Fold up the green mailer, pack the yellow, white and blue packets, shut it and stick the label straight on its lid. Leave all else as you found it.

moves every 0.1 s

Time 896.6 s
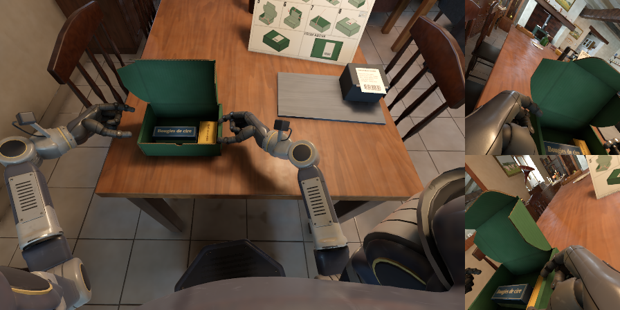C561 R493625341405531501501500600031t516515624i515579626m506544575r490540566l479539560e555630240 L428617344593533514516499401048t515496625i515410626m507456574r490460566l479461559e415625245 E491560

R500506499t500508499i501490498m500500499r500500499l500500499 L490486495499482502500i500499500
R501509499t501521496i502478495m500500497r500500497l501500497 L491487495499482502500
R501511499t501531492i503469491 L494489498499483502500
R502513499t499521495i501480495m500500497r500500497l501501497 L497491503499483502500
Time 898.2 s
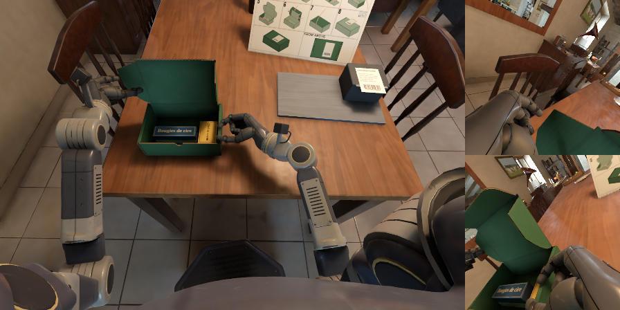C561 R492626341404529501500498600015t520524624i519563623m506544570r490541562l479540556e555630240 L426607369546542578586500449050t515497625i515409626m507456574r490460566l479461560e425628248 E491560

Rm500500502
hold
Rr500500501l500500501
Rm500500501 L500500501
L505500501
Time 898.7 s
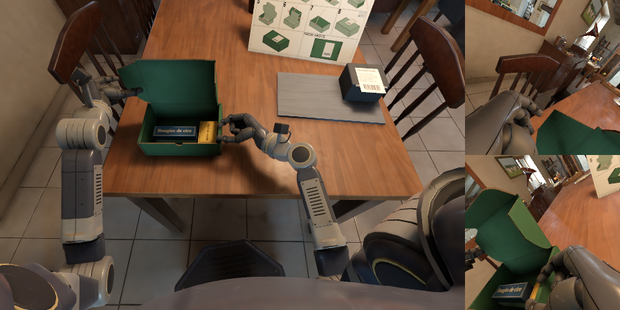C561 R492626342404529501500498600016t520523624i519564624m506544572r490541564l479539558e555630240 L425607369546542578586500449050t515497625i515409626m507456574r490460566l479461559e425628249 E491560

L514500501500499500500
L518501500500495500500
L515501499500490500500
L510500499499486500500
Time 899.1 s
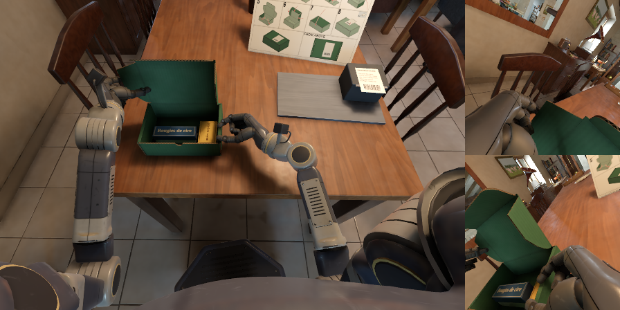C561 R492626342404529501500498600016t520523624i519564624m506544572r490541564l479540558e555630240 L431607368540542582590500456050t515497625i515408625m507456574r490460566l479461560e428629249 E491560

L507499498499483500500
L507498494500486500500i500503500
L507498489
L508499485500502500500i500504501
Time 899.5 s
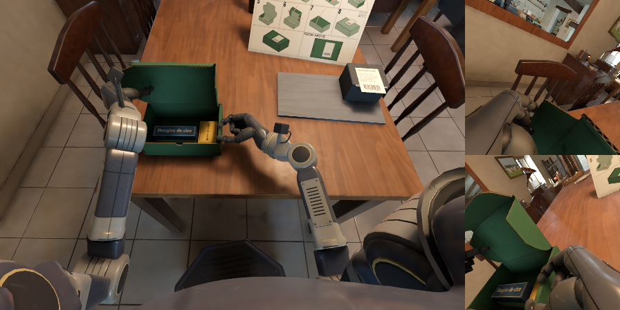C561 R492626342404529501500498600017t520522624i519565624m506544572r490541564l479540558e555630240 L433606365524542587596500473051t515497625i515406625m507456574r490460566l479461560e431629251 E491560

L509500484500509500500i500506501
L512502483500514500500
L516504481500517500500i500510501
L519505480500517500500i500511501
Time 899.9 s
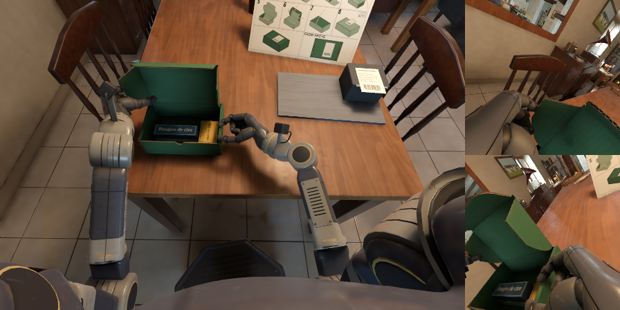C561 R493626342404529501501498600017t521522624i519565624m506544572r490541564l479540558e555630240 L437607357539542582590500457051t515497625i515406625m507456574r490460566l479461560e439631240 E491560

L519506479500516500500
L518506484500516500500i500507501
L518503493500516500500
L519499504500513500500
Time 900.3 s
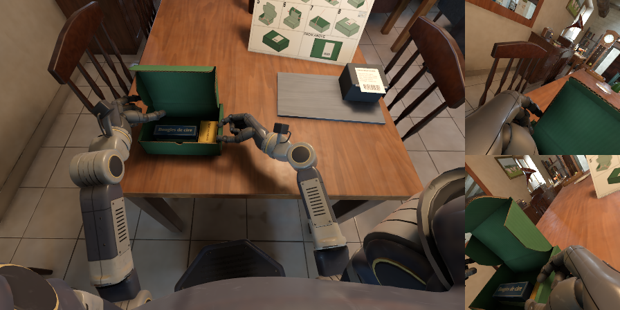C561 R492626342404529501501498600017t521522624i519566624m506544572r490541564l479540558e555630240 L446608350558542570577500437049t515497625i515411626m507456574r490460566l479461560e447631233 E491560

L520498515i500505500
L519499523500499500500
L516500527499496500500i501503500
L511501529500495500500i501501500
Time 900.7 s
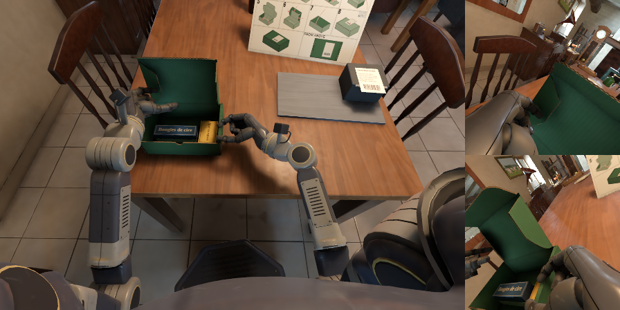C561 R492626342404529501501498600017t521522624i519566624m506544572r490541564l479540558e555630240 L453608359559542569576500435048t515497625i514414626m507456574r490460566l479461560e437631241 E491560

L506502530500494500500i501499500e478494529
L503502524500495500500i501498500
L500501512i500496500
Li500495500
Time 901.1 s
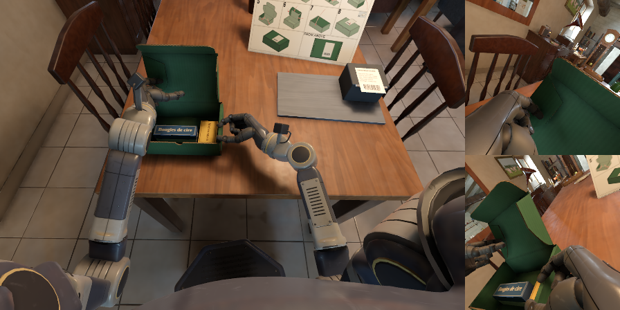C561 R492626342404529501501498600017t521522624i519566624m506544572r490541564l479540558e555630240 L455609368554542572580500440047t515497625i515415626m507456574r490460566l479461560e431629250 E491560

L500500501i500494500
Li500493499
L500500494500502500500t500507500i501485499
L499499481500506500500t500515498i501477496
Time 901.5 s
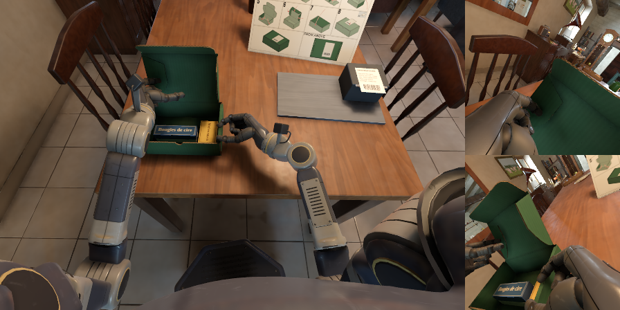C561 R492626342404529501501498600017t521522624i519566624m506544572r490541564l479540558e555630240 L455608365556542571578500438057t515502625i515404626m507456574r490460566l479461560e432630249 E491560

L496498472500508500500i501477494
L489499471500508500500i501485494
L482499474500506500500i501494497
L475497478500503500500i500501500
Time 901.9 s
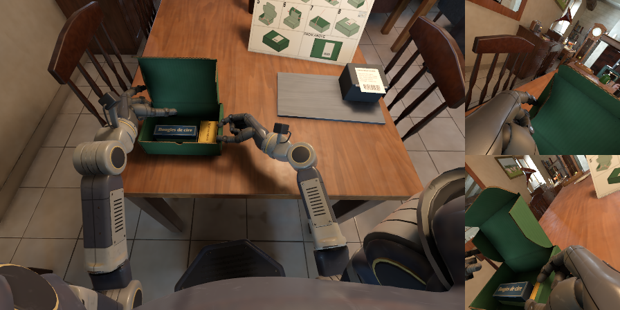C561 R492626342404529501501498600017t521522624i519566624m506544572r490541564l479540558e555630240 L449607353563542566572500431076t515512623i517386619m507456574r490460566l479461560e440631238 E491560

L471492477500503500500i499506503
L470485471500504500500i499507504
L476479473499505502500i499506503
L487474483497506506500
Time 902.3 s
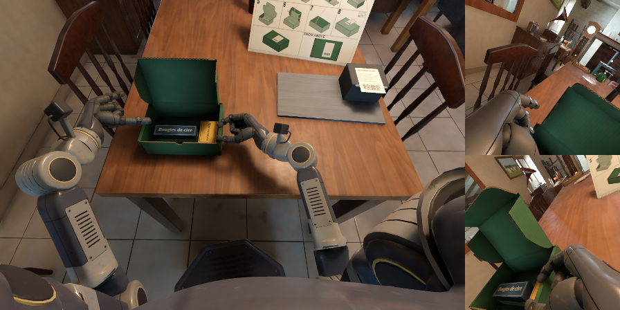C561 R492626342404529501501498600017t521522624i519566625m506544572r490541564l479540558e555630241 L437600342565544562568501427073t515512623i515393623m507456574r490460566l479461560e444632236 E491560

L497470495496508509500
L506467504495509512500e434486536
L511466509494509514500e429475544
L513466511494509514500
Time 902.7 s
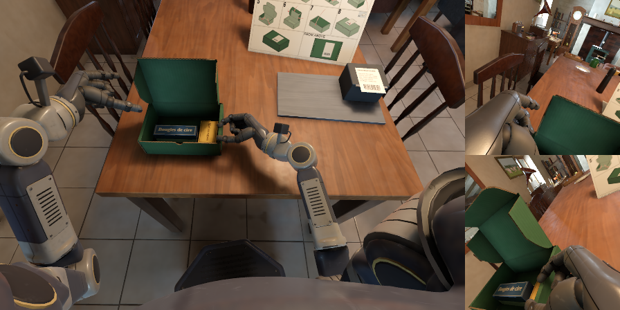C561 R492626342404529501501498600017t521522624i519566624m506544572r490541564l479540558e555630240 L440586343563560549557507418072t515512623i515394624m507456574r490460566l479461560e418625251 E491560

L513466511494510514500
L513465511495509515500
L513466511495509515500
L514469511495509514500
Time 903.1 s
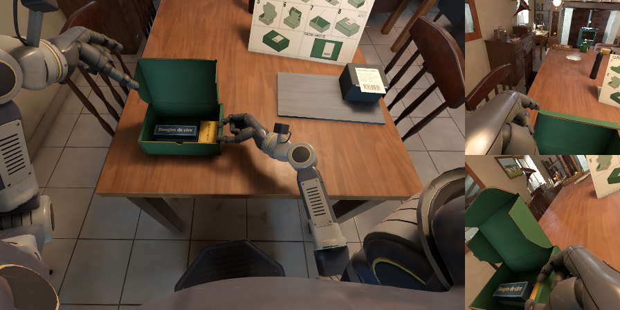C561 R492626342404529501501498600017t521522624i519566624m506544572r490541564l479540558e555630240 L445572346553577535542511410072t515512623i515394624m507456574r490460566l479461560e400605273 E491560

L514478512495509514500
L514492513495509514500e494465524
L514501514495509514500
L513503514495509514500
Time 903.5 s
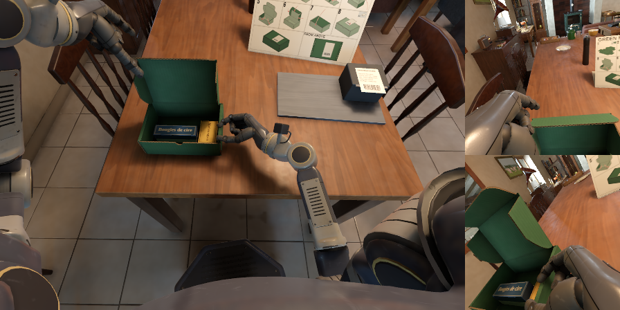C561 R492626342404529501501498600017t521522624i519566624m506544572r490541564l479540558e555630240 L450569351541588523529512405072t515512623i515394624m507456574r490460566l479461560e397588286 E491560

L514503514494510514500
L514503514494509514500
L515504514495509514500
L515504513495509514500
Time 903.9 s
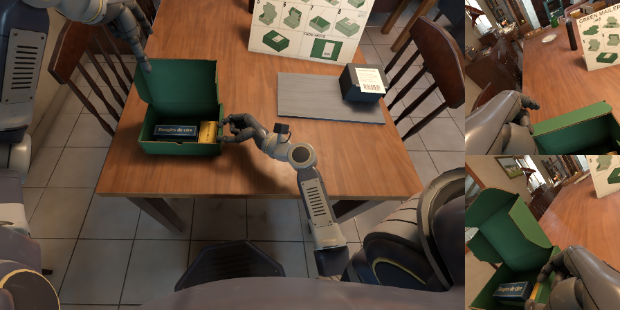C561 R492626342404529501501498600017t521522624i519566624m506544572r490541564l479540558e555630240 L456571357521597509511507401072t515512623i515394624m507456574r490460566l479461560e400578294 E491560

L514504513495509515500
L514504513495509515500
L512511515496507511500
L508525517498505507500
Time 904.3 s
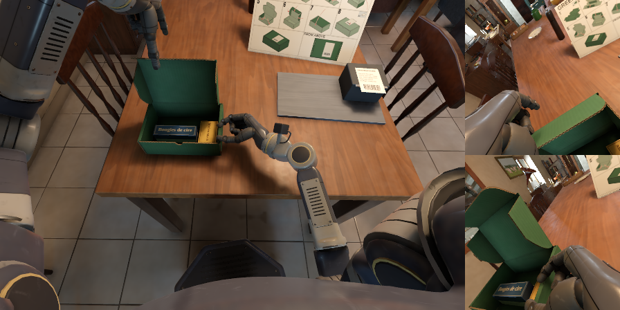C561 R492626342404529501501498600017t521522624i519566624m506544572r490541564l479540558e555630240 L461575363502600501498501400072t515512623i515394624m507456574r490460566l479461560e406570301 E491560

L504538512e500516496
L501546503
L500538498500500500500
L501518498
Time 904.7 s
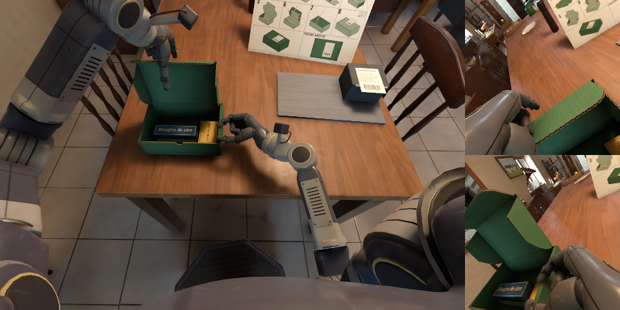C561 R493626342404529501501498600018t521522624i519566624m506544572r490541564l479540558e555630240 L462592364500600500496500400072t515512623i515394624m507456574r490460566l479461560e406579298 E491560

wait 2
Lm499500501
hold
L500501501
hold
L500501501m500501501
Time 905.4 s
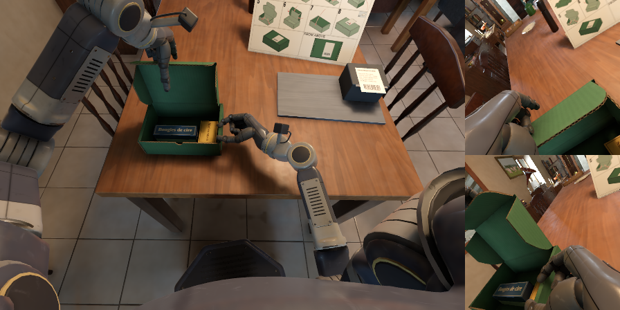C561 R492626342404529501501498600018t521522624i519566624m506544572r490541564l479540558e555630240 L461592365500600500496500400072t515512623i515394624m506456574r490460566l479461560e406580297 E491560

hold
hold
Lm501500500
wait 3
Lm500499500
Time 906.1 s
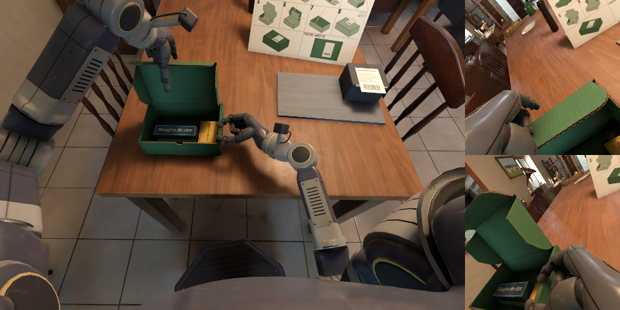C561 R492626342404529501501498600018t521522624i519566624m506544572r490541564l479540558e555630240 L461592365500600500496500400072t515512623i515394624m507456574r490460566l479461560e406580297 E491560

hold
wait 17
L500500488497500500500
L499499476493500500500
L499499472491500500500
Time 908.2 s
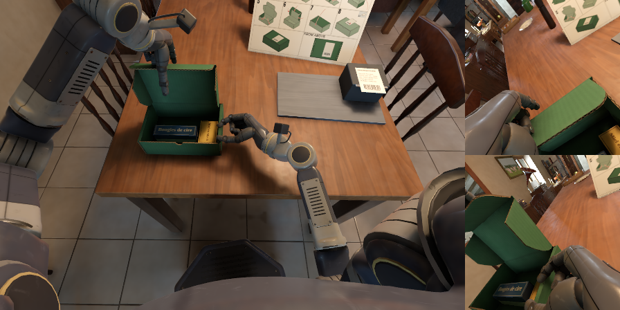C561 R492626342404529501501498600018t521522624i519565624m506544572r490541564l479540558e555630240 L461592359500600495496495400072t515512623i515394624m507456574r490460566l479461560e405580297 E491560

L499500472492500500500m499501500e496498498
L499503472494500501500e493501495
L499507472e489501491
L500511473i500502501e482497487
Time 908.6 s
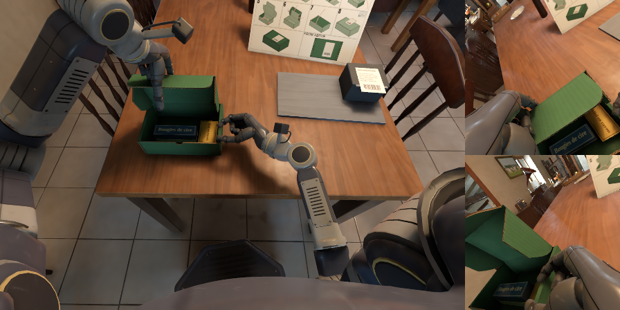C561 R492626342404529501501498600018t521522624i519565624m506544572r490541564l479540558e555630240 L460592348499599487497487401073t515512623i515392623m506457574r490460566l479461560e402580294 E491560

L500515474m501500500e479494485
L500518477i500505502e485502486
L500521481498500499500i500505502e492511487
L501523492497500500500i500505502
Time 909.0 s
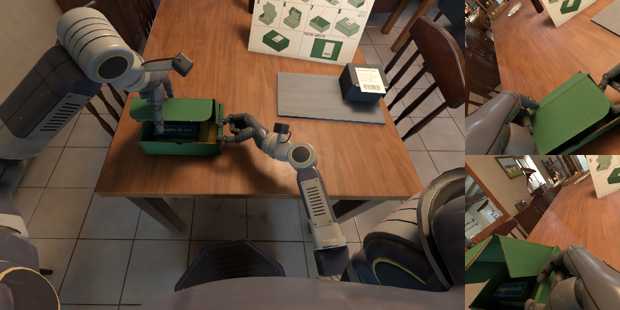C561 R492626342404529501501498600018t521522624i519566624m506544572r490541564l479540558e555630240 L460600336500599487497487401072t515512623i515393623m507457574r490460566l479461560e395581288 E491560

L501524505495500500500
L501521517491500500500
L501516523488500500500
L501509516
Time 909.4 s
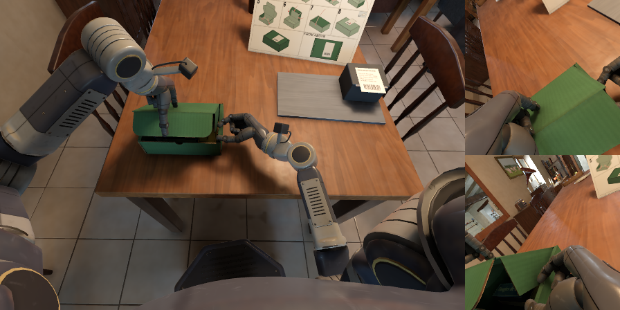C561 R492626342404529501501498600018t521522624i519566624m506544572r490541564l479540558e555630240 L460609342500597475497475403071t515512623i515396624m507457574r490460566l479461560e399583290 E491560

L501504505497500500500i500501500
L500501500i501500500
Li501499500
Li501498499
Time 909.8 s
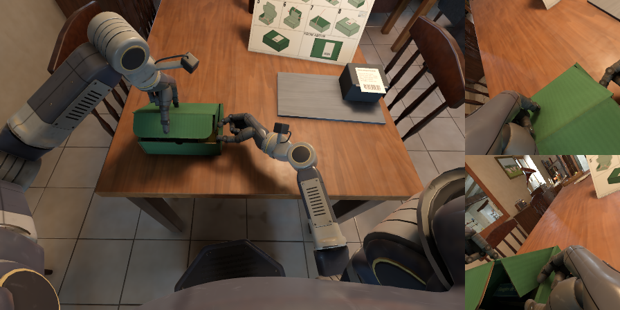C561 R492626342404529501501498600018t521522624i519565624m506544572r490541564l479540558e555630240 L460609343500596473497473404070t515512623i515397625m507457574r490460566l479461560e399583291 E491560

Li500497499
L500502499502500500500t500489502i500506501
L501505498507500500500i500512501
L501506498510500500500t500490501
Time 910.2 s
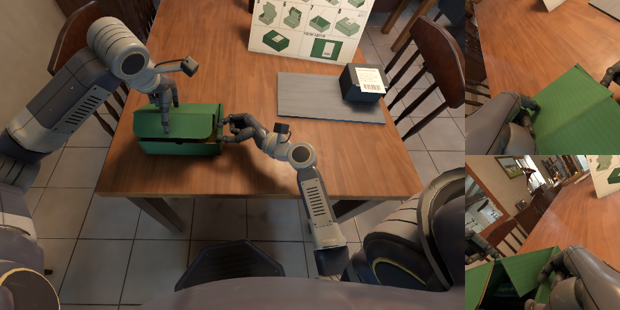C561 R492626342404529501501498600018t521522624i519565624m506544572r490541564l479540558e555630240 L460610343500597478497478403062t515505624i515399625m507457574r490460566l479461560e398584289 E491560

L501504500508500500500t500499500i500507500
L501503502505500500500t500497501i500504501
L501502504504500500500t500491502i500509502m500500499r500500499l500500499
L500502504504500500500t500489501i500509501m500500498r500500498
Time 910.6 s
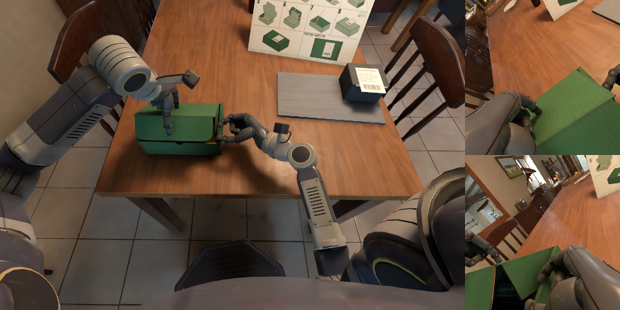C561 R492626342404529501501498600018t521522624i519566624m506544572r490541564l479540558e555630240 L461612344500599487497487401057t514504624i515407626m507457574r490460566l479461559e397587287 E491560

L500504504505500500500m500500497l500500498
L500506504506500500500e496504493
L500506504506500500500t501492500i501505500r500499499
L500506504505500500500t501492500
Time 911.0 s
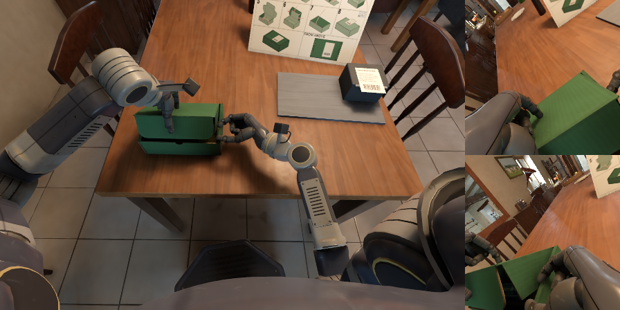C561 R492626342404529501501498600017t521522624i519566625m506544572r490541564l479540558e555630241 L461613346500600496496496400049t515499624i515414626m507457571r490460564l478461558e396589285 E491560

L500508504504500500500m500500499
L501509504504500500500t500493501r500500499l501499499
L501511502506500500500m500500499
L500513499508500500500m500500498r500500498l500499498
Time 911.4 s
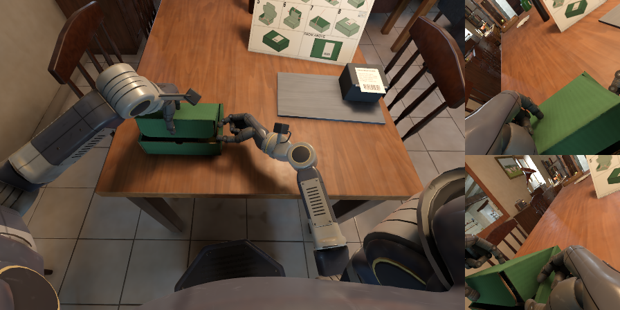C561 R492626342404529501501498600018t521522624i519566625m506544572r490541564l479540558e555630241 L461616347500600503496503400048t515499624i515415626m507457571r490459563l479460557e395592281 E491560

L500514496509500499500m500500498r500499498
L500512495509500499500i500499500m500500497r500500497l500500498
L500508498t501495500i500498500r499499498l500500498
Lt501497500m500499499
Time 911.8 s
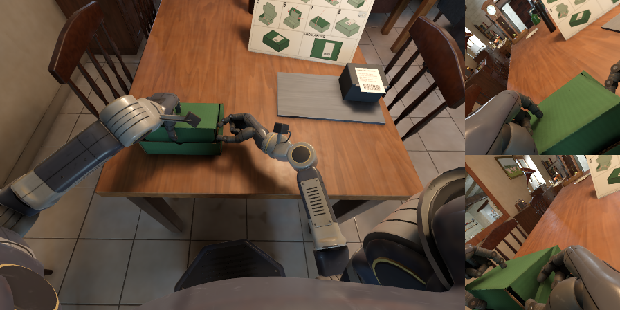C560 R492626342404529501501498600018t521522624i519566625m506544572r490541564l479540558e555630241 L461620345501599516496516401048t515498625i515413625m507457567r490459560l478460554e394598274 E491560

Lt501498500i500498500r500500501l500500501
Lm500500502
Lt501497500i500498500r500501502l501500502
Lt500497500m500500503r500500502
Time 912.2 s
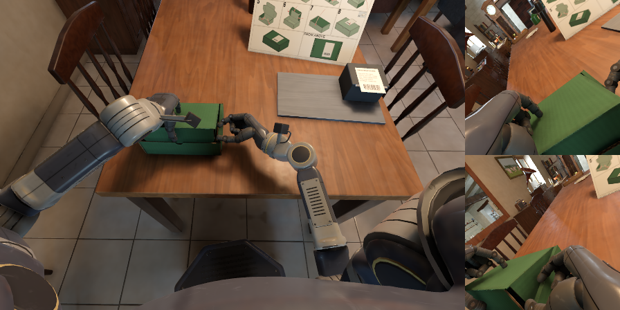C561 R492626342404529501501498600018t521522624i519566625m506544572r490541564l479540558e555630241 L461620345501599516496516401052t515500624i515412625m507456569r490459561l478460555e394598274 E491560

R503508501t494495500i497510501r500499501 L500503502r500500502
R509501501t494493500i497512501m500500501l500500501 L499504503t500497500i500498500m500500502r500500502l500500502
R515494504499501496500t495490500i497514501r500500501 L499504503498499501500i500497500m500500503r500500502
R518489508501502492500t496491500i498511500m500500502r500500501 L499501501491499501500t500498500i500498500m500500504r500501503e501489513
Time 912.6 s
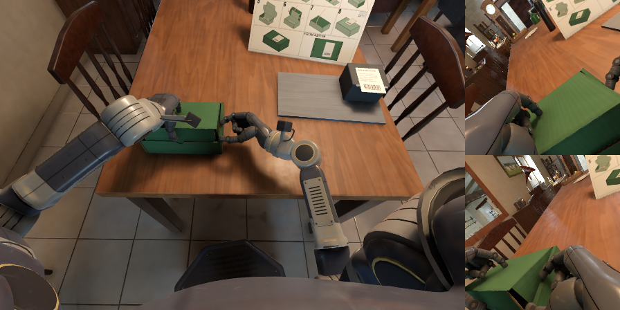C561 R495625342405532501501499600028t517517624i517576626m506544573r490540565l479539559e555630241 L461621345501599515496515401054t515501624i515409625m507456572r490459564l479460557e394598274 E491560

R518486510504503488500i498507500 L499498500484499501500t500498501r500500502l500500502
R517485510505504486500i499503500 L499496498481500500500i500499501r500500502
R517485510505504486500 L499499496482500500500r500500501l500501501
R517485510505504486500 L500504493486500501500
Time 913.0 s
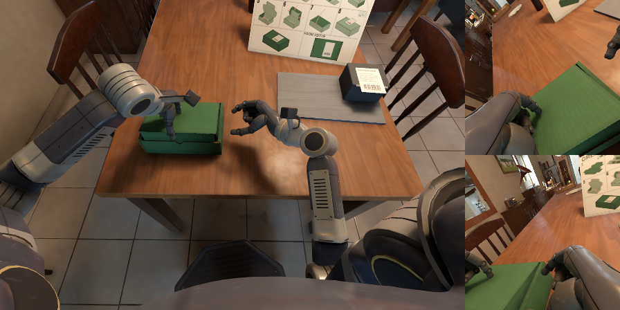C561 R503619346414550509505492600037t515511624i515583626m506544575r490540566l479539559e551631246 L460620343500600491496491400054t515499625i515404625m507456575r490459566l478460559e396592282 E491560

R517485510505504486500 L500508491491500501500i499504501
R517485510505504486500 L500511492i500506501
R514487508505504487500 L500512494498500500500i500507501
R508493504 Li501506500
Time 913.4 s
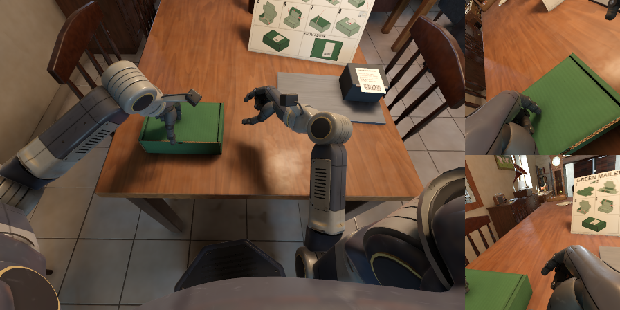C561 R511614351427565518509483598037t515511624i515583626m506544575r490540566l479540559e546632253 L460622341500599485496485401054t515499625i514404625m507456575r490460566l478461559e397592282 E491560

L500508497i501507500
R500501501 Li501509501
Li501509501
Li502510501
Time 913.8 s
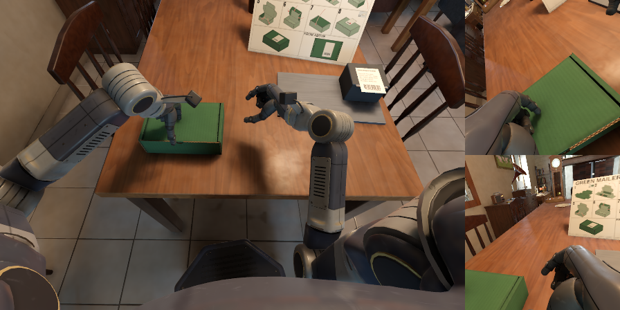C561 R512614352427566518509483598037t515511624i515583626m506544575r490540566l479540559e546632254 L460623342500599486496486401054t515499625i514404624m507456575r490460566l478461559e397593282 E491560

Rt500496501i501505501m500500506
Rt500489501i504513501m499504525 Li502511502
Rt500482500i505518500m499535546 Li502511502
Rt500482498i506516498m500559541 Li502512502
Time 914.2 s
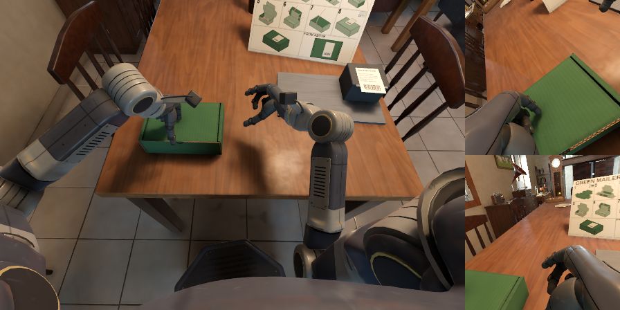C561 R512614352427566518509483598069t515496625i519599626m505561614r490540566l479539559e546632254 L460623342500599486496486401054t515499625i514404624m507456575r490460566l478461559e397593282 E491560

Rt500488498i505510498m501548523
Rm501528503 Li502513502
Rm501512499 L500507496i502513502
Li502514502
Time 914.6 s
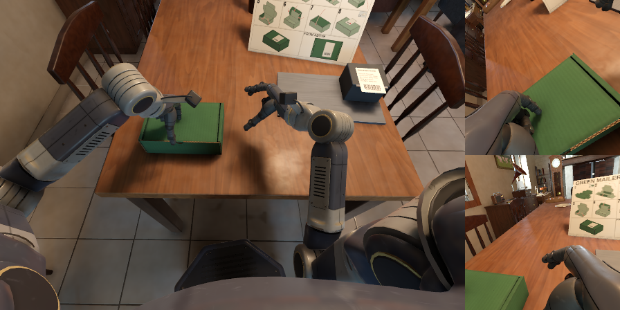C561 R512614352427566518509483598096t515488623i523605624m506604625r490540566l479539559e546632254 L460622342500599487497487401054t515499625i515405625m507456575r490460566l478461559e397593282 E491560

R506498500501500498500t500505501i501494501m500493500 L499503497496501500500t500496500i501513501
R525494502502502494500t500511501i501488501m500487500 L495490500496504500500t500490500i501515501e497489505
R541489504503504490500t500514501i500487500m500487500 L490478506496508500500t500490500i500512500e494482507
R548487505504505488500t500513500i500489500m500488500e488497523 L486476514498513500500t500490500i500510500e493483504
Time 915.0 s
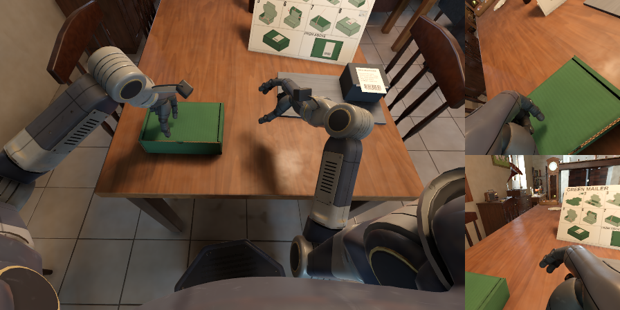C561 R525611353436573524511478597076t515501624i524592625m506591625r490540566l479539559e545631257 L457616343498599483488483402037t515490625i515420626m507456575r490460566l478461559e395589282 E491560

R549488505504504488500t500512500i500489500m500488500 L484483518499516499500t500491500i500505500e493487501
R547489504503504488500t500512500i500488500m500488500 L482486520500518499500t500491500i500506500
R547488505503504488500t500513500i500489500m500488500 L482487519500518499500t500500499i500504499
R548488505504504488500t500511500i500488500m500488500 L485490514500518499500t501488498i502519496m500500498r500500498l501500499
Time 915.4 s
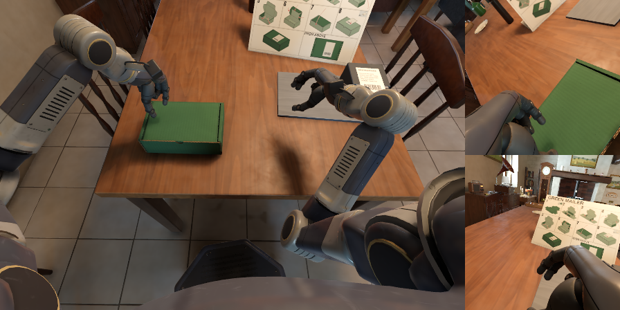C561 R547606356452582531512471595046t515516624i524578626m506576625r490540566l479540559e541629270 L450611352495598483462483409026t515483624i516428625m507456575r490460566l478461559e393583283 E491560

R548490505504505489500t500510500i500488500m500488500 L488493510501518499500t500496500i500501500m499500500r499500500l501500500
R548493504503505489500t500509500i500494500m500495500 L489496507501517499500t501487498i501510498m500500499r500500499
R548496504503504488500t500505500i500494500m500496500 L490499505500517499500t499502501i498492502m500500501r500500501l500500501
R548499505504504488500t500504500 L490499504500518499500
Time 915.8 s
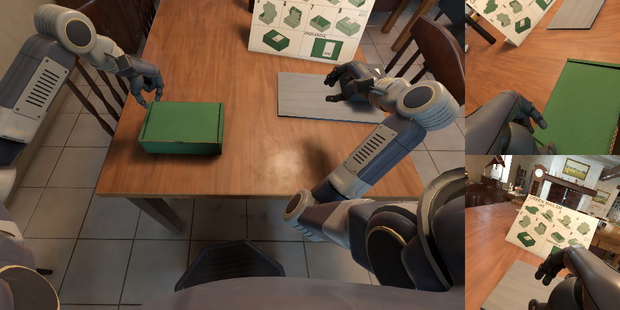C561 R569603358469587538513464592027t515525625i524567626m506567625r490540566l479540559e544626280 L445609356493599485438484423015t516474624i516433625m506456574r490460566l479461559e392582283 E491560

R548502506504505488500t500501500i500498500m500499500 L491499504500518499500i499492501e501494504
R548504505504505488500t501510497i499495498m500495498r500500499l500500499 L491499504500518499500
R548504504504505488500t500502500i500499500m500499500r500500501l500500501 L491499504501518500500
R548504505504505488500i500501500 L490498504501518500500
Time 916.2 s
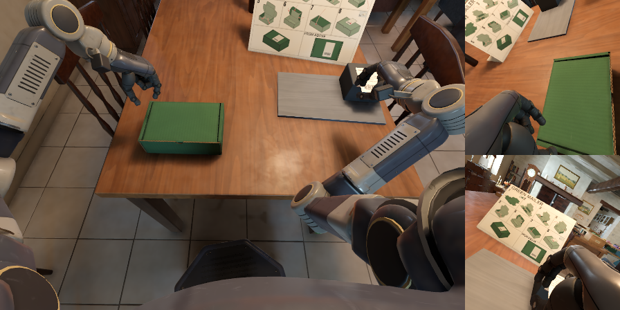C561 R591605361488589545512457589019t516530624i523564625m506564625r490540566l478539559e549624285 L440609358490599488419485443021t515478625i515428625m506456574r490460566l479461560e393580285 E491560

R548504505504504488500m500502501r500500501 L490498504500518499500
R548505505504504488500i500501500 L490499504500517499500
R542504504504505489500 L490499504500517499500
R523501502 L490499504500518499500
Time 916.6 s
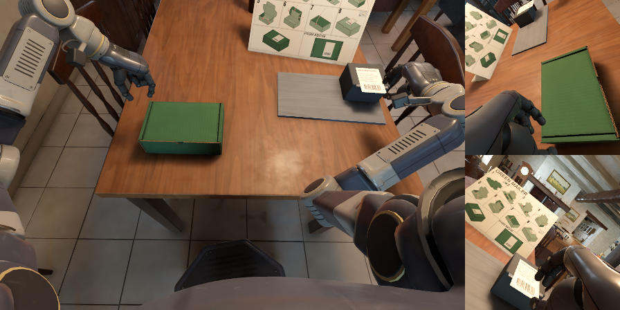C561 R610607363505587549510450586023t515528625i524566625m506565625r490540567l478539560e554623288 L436609360489599491407486467021t515478625i515428625m506456574r490460566l479461560e395578289 E491560

L492499503500516499500
R499499499500500499500 L495499501500509500500
hold
hold
hold
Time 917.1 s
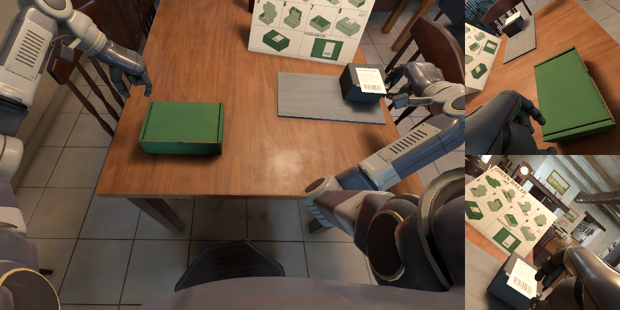C561 R611607363506587549509450586023t515528625i524566625m506565625r490540567l478539560e555623288 L434608361488599492403486478021t515478625i515428625m506456574r490460566l479461560e397575292 E491560

hold
hold
R500499499 L499500498
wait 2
R500509503508500499500
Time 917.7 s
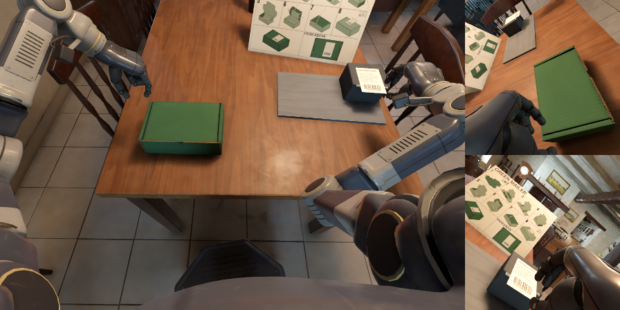C561 R611607363506587549509450586023t515528625i524566625m506565625r490540567l478539560e555623288 L434609361488599492404486478021t515478625i515428625m506456574r490460566l479461560e397576291 E491560

R500518508515499499500
R500522509517499499500
R501522509517500498500
R501520510515500498500
